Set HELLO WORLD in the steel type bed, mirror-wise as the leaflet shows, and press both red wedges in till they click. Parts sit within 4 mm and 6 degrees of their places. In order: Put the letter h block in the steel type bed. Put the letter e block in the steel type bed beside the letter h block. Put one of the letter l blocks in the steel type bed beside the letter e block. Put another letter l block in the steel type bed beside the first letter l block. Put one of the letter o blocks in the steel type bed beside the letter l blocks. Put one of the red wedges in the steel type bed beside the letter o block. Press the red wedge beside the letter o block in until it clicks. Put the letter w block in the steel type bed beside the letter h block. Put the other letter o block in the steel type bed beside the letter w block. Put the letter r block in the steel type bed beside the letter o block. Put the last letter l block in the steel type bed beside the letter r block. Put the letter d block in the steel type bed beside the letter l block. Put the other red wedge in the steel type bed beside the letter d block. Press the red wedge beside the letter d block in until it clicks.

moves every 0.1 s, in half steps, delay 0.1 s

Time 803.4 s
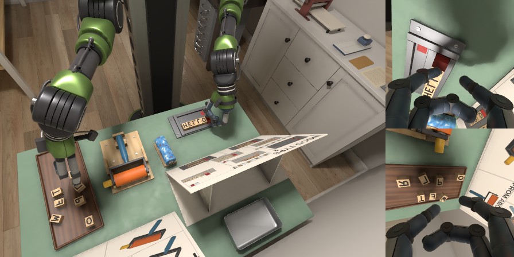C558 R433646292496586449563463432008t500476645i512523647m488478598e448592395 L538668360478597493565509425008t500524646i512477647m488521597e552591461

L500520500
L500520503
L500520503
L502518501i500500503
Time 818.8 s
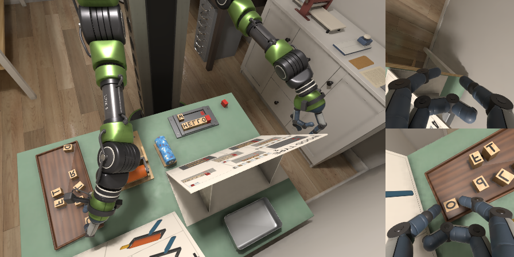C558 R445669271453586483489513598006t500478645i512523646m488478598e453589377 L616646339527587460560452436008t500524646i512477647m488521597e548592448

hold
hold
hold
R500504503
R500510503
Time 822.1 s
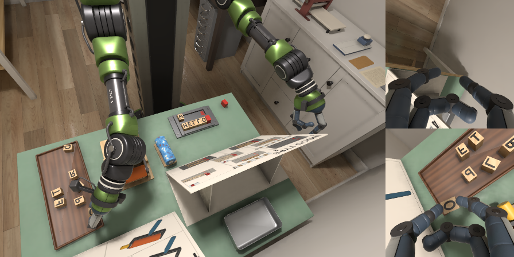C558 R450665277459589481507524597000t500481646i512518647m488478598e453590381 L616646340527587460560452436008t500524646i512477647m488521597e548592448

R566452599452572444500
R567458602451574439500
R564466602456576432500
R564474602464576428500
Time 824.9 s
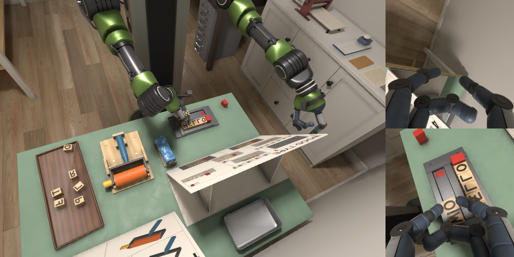C558 R512671370550586513512508401000t500481646i512518647m488478598e441591411 L616646340527587459560452436008t500524646i512477647m488521597e548592447

hold
R499502502500502500500
R499504502502504501500
R497508500
R497510500
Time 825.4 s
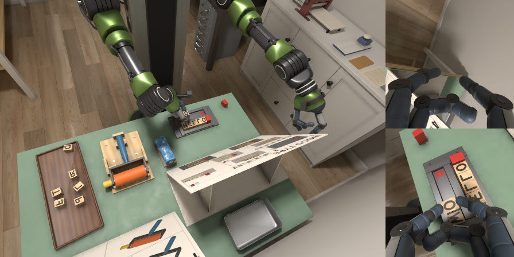C558 R512672370550586513511509401000t500481646i512518647m488478598e442591411 L616646340527587459560452436008t500524646i512477647m488521597e548592447

R497510500500502500500
R496510499
hold
hold
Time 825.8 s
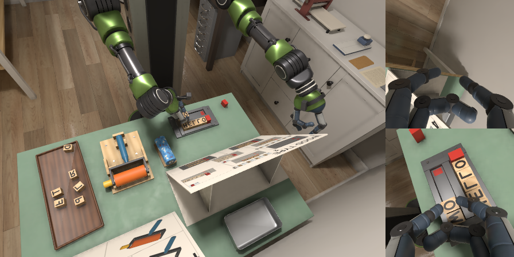C558 R512673369550586513509509401000t500481646i512518647m488478598e442591410 L616646340527587459560452436008t500524646i512477647m488521597e548592447

hold
R499500502
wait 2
Rt500492500i500503500
Rt500488500i500504500
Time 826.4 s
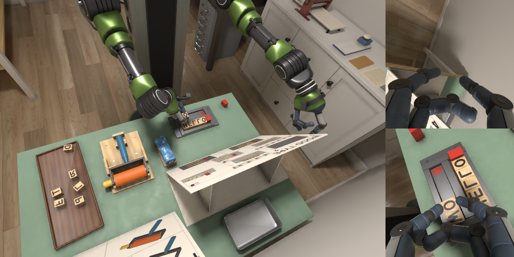C558 R512674369550586513509509401000t500481646i512518647m488478598e442591410 L616646340527587459560452436008t500524646i512477647m488521597e548592447

Rt500488499i500505500
Rt500496500i500502500
Rt500503500
Rt500506500i500499500
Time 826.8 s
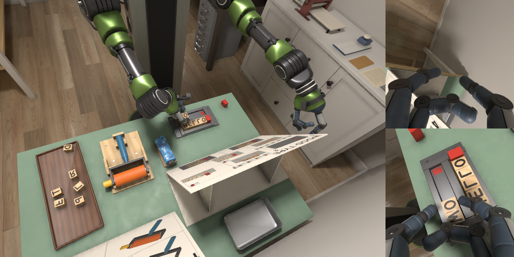C558 R512674369550586512509509401013t500470645i512522647m488478598e442591410 L616646340527587459560452436008t500524646i512477647m488521597e548592447

Rt500505500
hold
hold
hold
R499492502
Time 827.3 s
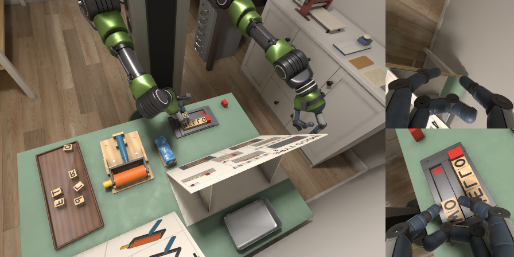C558 R512674369550586513509509401007t500476645i512521647m488478598e442591410 L616646340527587459560452436008t500524646i512477647m488521597e548592447

R497484500
R492468494495500504500
R484456481488502506500
R470444460472504511500
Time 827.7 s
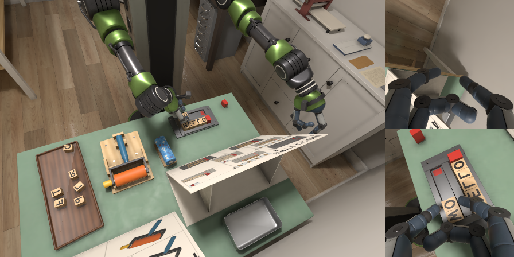C558 R511672369550586512509509401007t500476645i512521647m488478598e441591411 L616646340527587459560452436008t500524646i512477647m488521597e548592447

R454438438458508516500
R434438418445510524500
R418442402440510527500
R403452396441508529500
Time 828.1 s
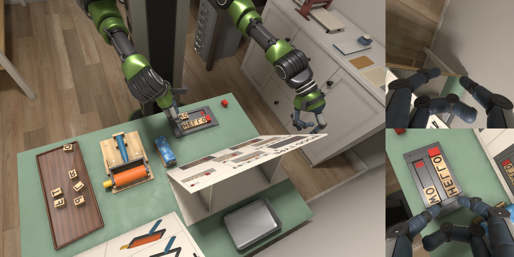C558 R504662359542590492506489401007t500476645i512521647m488478598e438590418 L616646340527587459560452436008t500524646i512477647m488521597e548592447

R390464396449506529500
R378478402460506530500
R368488407471504529500
R362494410479504529500
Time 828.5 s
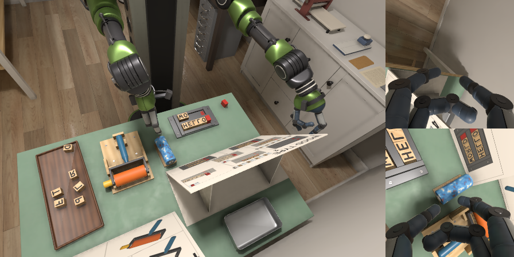C558 R487656341527589464506461408007t500476645i512521647m488478598e438589424 L616646340527587459560452436008t500524646i512477647m488521597e548592447

R360498411481504528500
R360500413483504530500
R360502413486502529500
R361508419496502529500
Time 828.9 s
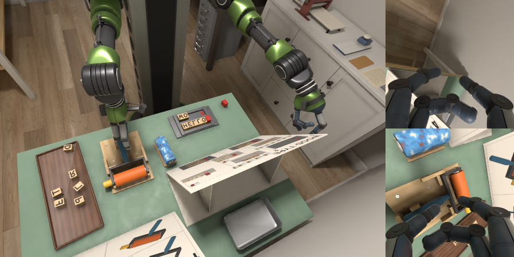C558 R464655326513587453511452413007t500476645i512521647m488478598e445590421 L616646340527587459560452436008t500524646i512477647m488521597e548592447

R363516426507502530500
R372526437525502531500
R379534448539502531500
R395538457546504529500
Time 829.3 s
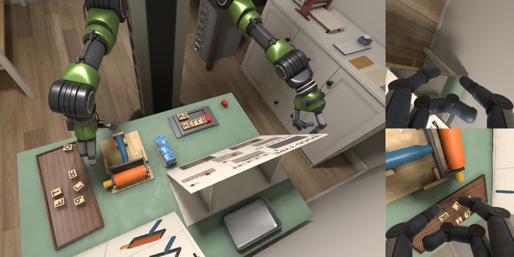C558 R438658312496590457519458411007t500476645i512521647m488478598e448592409 L616646340527587459560452436008t500524646i512477647m488521597e548592447

R409540468545504523500
R432538477538504519500
R451534486528502513500
R472528494516500509500
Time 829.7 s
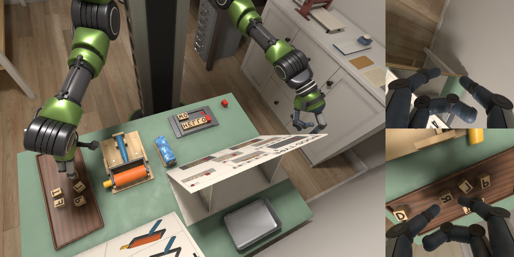C558 R424665306484597480521484404007t500476645i512521647m488478598e446591387 L616646339527587460560452436008t500524646i512477647m488521597e548592448

R486520499509500504500
R494512501503500502500
hold
hold
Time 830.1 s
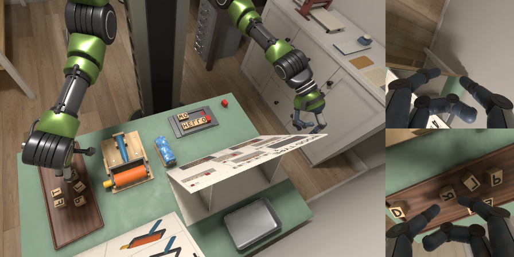C558 R421668306481597485522490403007t500476645i512521647m488478598e445589380 L616646340527587459560452436008t500524646i512477647m488521597e548592448

hold
R502504501
R502510501
R500518503
R500524503
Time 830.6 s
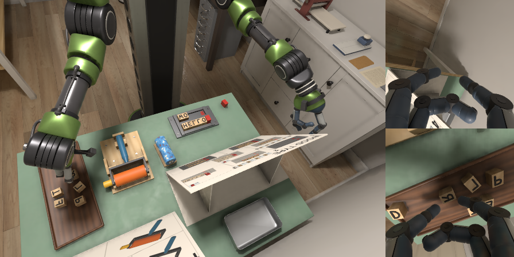C558 R421670306481597485522490403007t500476645i512521647m488478598e445589379 L616646340527587460560452436008t500524646i512477647m488521597e548592448

R500524503
R499520502
hold
R499504502
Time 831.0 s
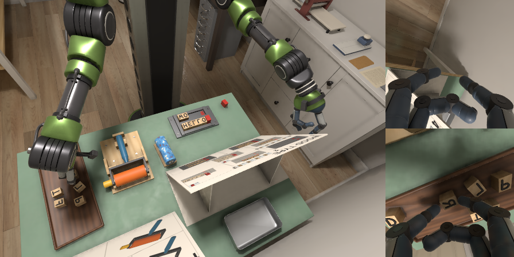C558 R421674306481597485522490403007t500476645i512521647m488478598e445589378 L616646340527587460560452436008t500524646i512477647m488521597e548592448

hold
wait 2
Rt500505500i500497500
hold
Ri500497500
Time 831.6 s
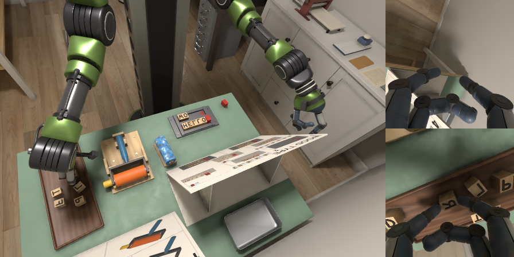C558 R421674306481597485522490403004t500478645i512520647m488478598e445589378 L616646340527587460560452436008t500524646i512477647m488521597e548592448

hold
Rt500503500i500497500
Rt500504500i500495500
Rt500504500i500494499
Rt500504499i500493498
Ri500493497
Rt500504498
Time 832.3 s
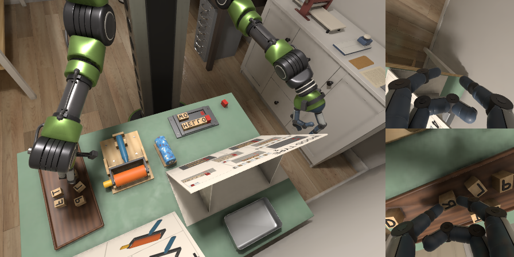C558 R421674306481597485522490403000t500481646i512519647m488478598e445589378 L616646340527587460560452436008t500524646i512477647m488521597e548592448

hold
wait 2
R502492501
R502482501497500500500
R505468506494500501500
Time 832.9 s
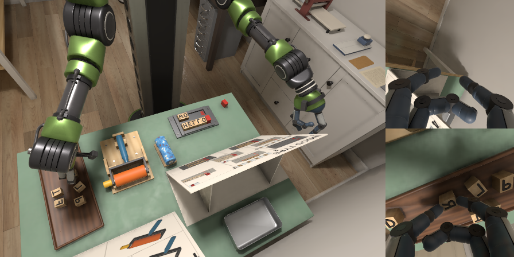C558 R421674306481597485522490403000t500481646i512518647m488478598e445589378 L616646340527587460560452436008t500524646i512477647m488521597e548592448

R512458511489500502500
R526450522480498503500
R541448535472498504500
R563450549465498504500
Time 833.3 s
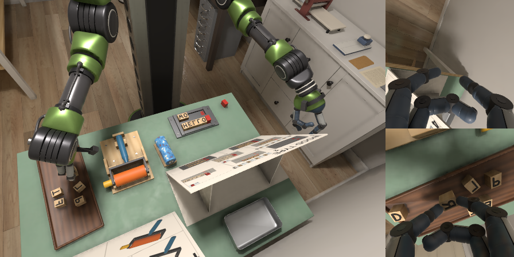C558 R422669306480596482522486403000t500481646i512518647m488478598e446591385 L616646339527587460560452436008t500524646i512477647m488521597e548592448

R582454564462498501500
R601456575462500497500
R614460585469500492500
R625466590478500486500
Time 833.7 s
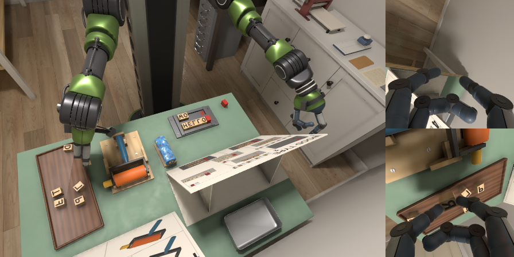C558 R435660316479589461523465409000t500481645i512518647m488478598e448592407 L616646340527587460560452436008t500524646i512477647m488521597e548592448

R631474592489500482500
R634484595497500478500
R636492596502498474500
R637498597501498471500
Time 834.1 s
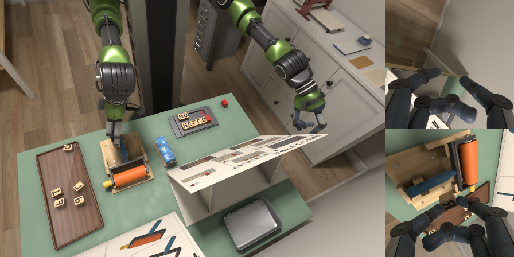C558 R457655331486587452519455413000t500481645i512518647m488478598e440589423 L616646340527587459560452436008t500524646i512477647m488521597e548592447

R639502598505498469500
R639506598509498472500
R637510597513500475500
R638518593521502485500
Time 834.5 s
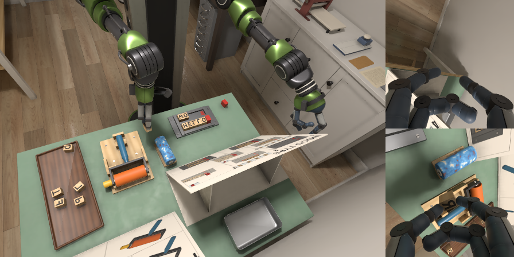C558 R477655344497588453514454412000t500481645i512518647m488478598e430587424 L616646340527587460560452436008t500524646i512477647m488521597e548592447

R638526590527504497500
R634532585533506512500
R626536579535508523500
R606536566533508529500
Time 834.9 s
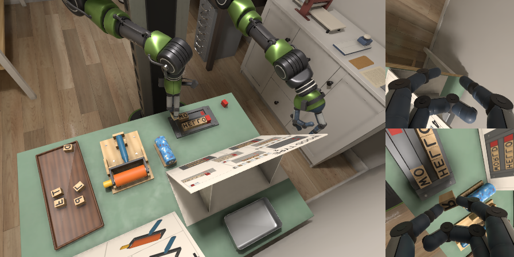C558 R503659362501594465509465407000t500481645i512518647m488478598e432590412 L616646340527587460560452436008t500524646i512477647m488521597e548592447

R579538551526508529500
R548540533519506522500
R524540518510504513500
R505532506
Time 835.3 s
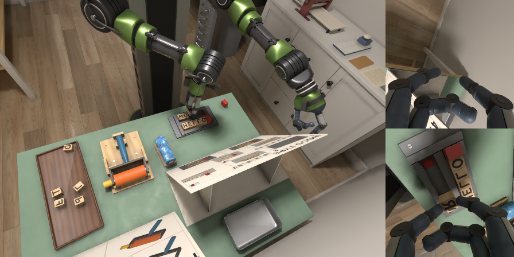C558 R516664371485597478510480403000t500481645i512518647m488478598e450592400 L616646339527587460560452436008t500524646i512477647m488521597e548592447

R496524502503500502500
hold
hold
hold
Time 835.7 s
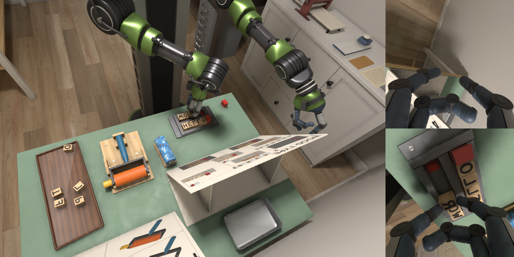C558 R518670372481597482509484402000t500481645i512518647m488478598e454592399 L616646340527587459560452436008t500524646i512477647m488521597e548592448

hold
hold
R497502500501502498500
R497504500501504498500
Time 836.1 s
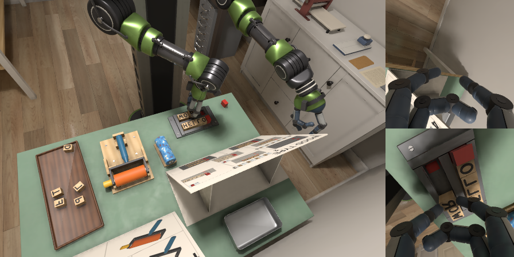C558 R518670372481597482509484402000t500481645i512518647m488478598e454592399 L616646340527587459560452436008t500524646i512477647m488521597e548592448

R496508499501504498500
R496512499501504498500
R496512499
R496508499
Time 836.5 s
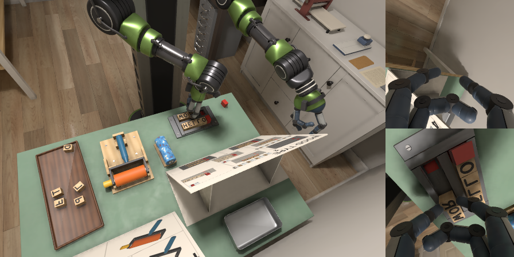C558 R517672372481597484507485401000t500481645i512518647m488478598e453592399 L616646340527587459560452436008t500524646i512477647m488521597e548592448

R496504499
hold
hold
hold
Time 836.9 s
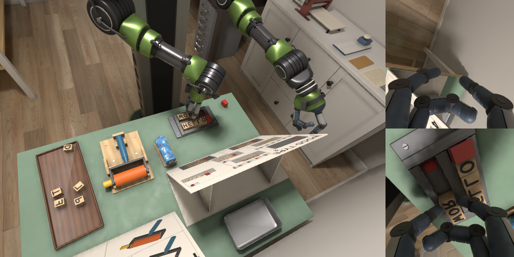C558 R517673372482597484507485401000t500481645i512518647m488478598e453592399 L616646340527587459560452436008t500524646i512477647m488521597e548592448

Rt500492500i500503500
Rt500488500i500504500
Rt500488499i500505500
Rt500496500i500502500
Rt500503500
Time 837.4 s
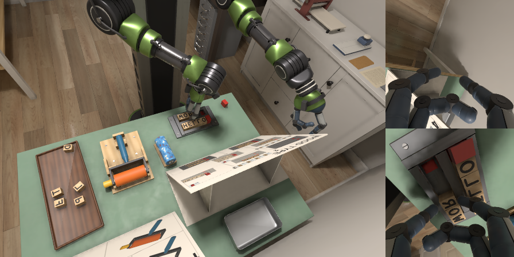C558 R517673372481597484507485401012t500471645i512522647m488478598e453592399 L616646340527587459560452436008t500524646i512477647m488521597e548592448

Rt500506501i500499500
Rt500505500
hold
hold
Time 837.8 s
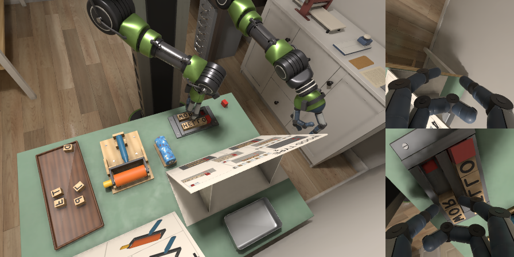C558 R517673372481597484507485401009t500475646i512522647m488478598e453592399 L616646340527587459560452436008t500524646i512477647m488521597e548592448

R499492502
R497484500498500499500
R492470497498496496500
R483460490496490492500
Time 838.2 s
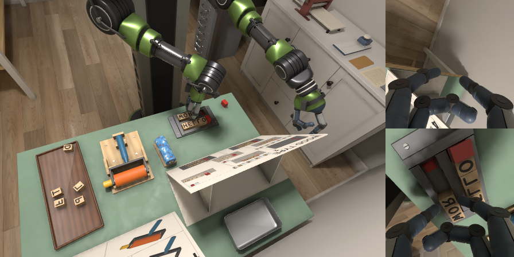C558 R517672372482597484507485401008t500475645i512521647m488478598e453592399 L616646340527587459560452436008t500524646i512477647m488521597e548592448

R465452477490478483500
R446450462483464475500
R423452446476450472500
R405454430468438476500
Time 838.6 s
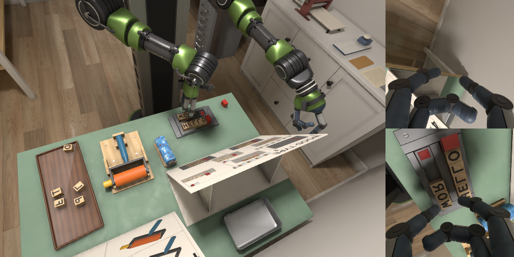C558 R511664367495597476518478404008t500476645i512521647m488478598e445592403 L616646340527587459560452436008t500524646i512477647m488521597e548592448

R392458417466430489500
R385462407465426504500
R381470402468424523500
R379478398473424537500
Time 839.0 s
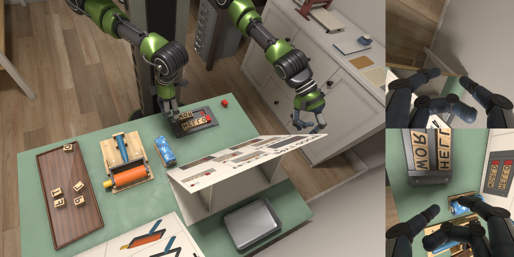C558 R497657354513592463547461421008t500476645i512521647m488478598e431589415 L616646340527587459560452436008t500524646i512477647m488521597e548592447

R379486395479426549500
R378494392485426554500
R377498391488426556500
R377500391494426555500
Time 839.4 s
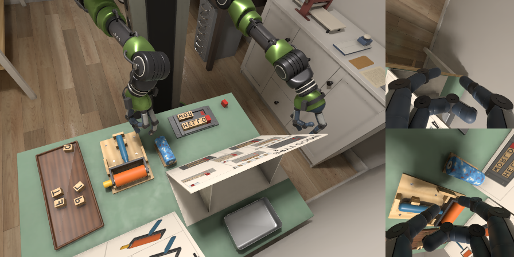C558 R474654334510590457586470459008t500476645i512521647m488478598e433589421 L616646340527587459560452436008t500524646i512477647m488521597e548592447

R377506391503426552500
R378512392514424548500
R381524392527424540500
R383534393539424534500
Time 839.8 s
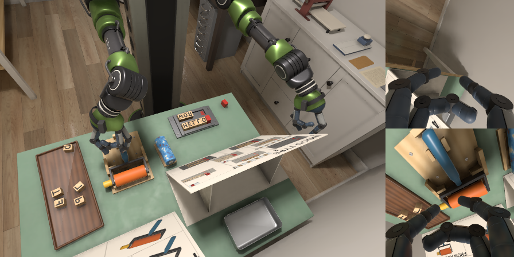C558 R457655318504592461600494495008t500476645i512521647m488478598e441590419 L616646340527587459560452436008t500524646i512477647m488521597e548592447

R389542398547428525500
R398546407549434514500
R418544426541446505500
R439540445532460501500
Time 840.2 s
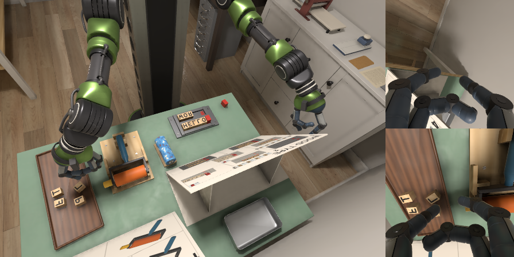C558 R436663300501600491591502541008t500476645i512521647m488478598e448592400 L616646339527587460560452436008t500524646i512477647m488521597e548592447

R464530468517476500500
R482520484507488500500
R492510497
R498504499500498500500
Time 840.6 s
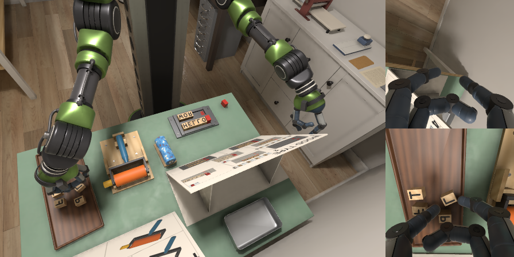C558 R430669295502600502584497554008t500476645i512521647m488478598e447591387 L616646339527587460560452436008t500524646i512477647m488521597e548592448

hold
hold
hold
R500504503
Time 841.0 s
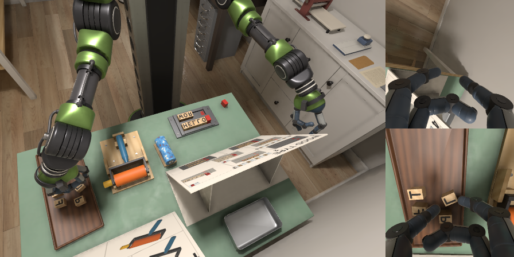C558 R430669295502600502584497554008t500476645i512521647m488478598e447591386 L616646340527587459560452436008t500524646i512477647m488521597e548592448

R500510503
R500518503
R502524501
R500524500
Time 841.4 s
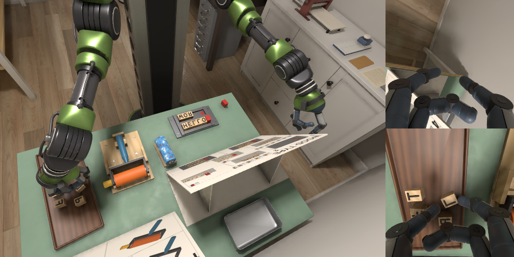C558 R430671295502600502584497554008t500476645i512521647m488478598e447591386 L616646340527587459560452436008t500524646i512477647m488521597e548592448

R500520503
R499512502
hold
hold
